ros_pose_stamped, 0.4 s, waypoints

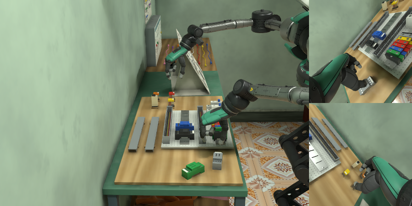R 588 -321 151, 0 1 -100, 94 35 1, 23, tips 15 20 124, 15 73 125, 6 43 75, -10 40 66, -22 39 60. L 449 167 86, 1 -1 -100, -94 34 -1, 25, tips 15 -19 124, 15 -75 126, 6 -43 74, -10 -40 66, -22 -39 59. Base. Camera 528 1253 664, 9 -92 -38, -100 -8 -5
right_pose: {position: {x: 0.5882, y: -0.3214, z: 0.1514}, orientation: {x: -0.571, y: -0.821, z: -0.004, w: 0.001}}
right_gripper: {position: 0.0230}
right_thumb: {thumb_x: 0.0152, thumb_y: 0.0202, thumb_z: 0.1239}
right_index: {index_x: 0.0150, index_y: 0.0729, index_z: 0.1250}
right_middle: {middle_x: 0.0063, middle_y: 0.0435, middle_z: 0.0746}
right_ring: {ring_x: -0.0100, ring_y: 0.0402, ring_z: 0.0664}
right_little: {little_x: -0.0215, little_y: 0.0390, little_z: 0.0600}
left_pose: {position: {x: 0.4494, y: 0.1671, z: 0.0864}, orientation: {x: -0.574, y: 0.819, z: -0.007, w: 0.001}}
left_gripper: {position: 0.0252}
left_thumb: {thumb_x: 0.0153, thumb_y: -0.0188, thumb_z: 0.1243}
left_index: {index_x: 0.0150, index_y: -0.0745, index_z: 0.1256}
left_middle: {middle_x: 0.0059, middle_y: -0.0435, middle_z: 0.0739}
left_ring: {ring_x: -0.0098, ring_y: -0.0404, ring_z: 0.0660}
left_little: {little_x: -0.0218, little_y: -0.0395, little_z: 0.0594}
base: {forward: 0.0000, left: 0.0000, turn_left: 0.000}

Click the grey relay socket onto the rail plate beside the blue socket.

right_pose: {position: {x: 0.5882, y: -0.3209, z: 0.1504}, orientation: {x: -0.570, y: -0.822, z: -0.003, w: -0.003}}
right_gripper: {position: 0.0234}
right_thumb: {thumb_x: 0.0149, thumb_y: 0.0200, thumb_z: 0.1239}
right_index: {index_x: 0.0148, index_y: 0.0731, index_z: 0.1250}
right_middle: {middle_x: 0.0063, middle_y: 0.0435, middle_z: 0.0747}
right_ring: {ring_x: -0.0093, ring_y: 0.0403, ring_z: 0.0660}
right_little: {little_x: -0.0207, little_y: 0.0390, little_z: 0.0598}
left_pose: {position: {x: 0.4345, y: 0.2000, z: 0.0708}, orientation: {x: -0.659, y: 0.752, z: -0.001, w: 0.002}}
left_gripper: {position: 0.0251}
left_thumb: {thumb_x: 0.0152, thumb_y: -0.0183, thumb_z: 0.1243}
left_index: {index_x: 0.0149, index_y: -0.0741, index_z: 0.1256}
left_middle: {middle_x: 0.0059, middle_y: -0.0435, middle_z: 0.0734}
left_ring: {ring_x: -0.0098, ring_y: -0.0404, ring_z: 0.0662}
left_little: {little_x: -0.0216, little_y: -0.0395, little_z: 0.0594}
base: {forward: 0.0002, left: 0.0004, turn_left: 0.000}
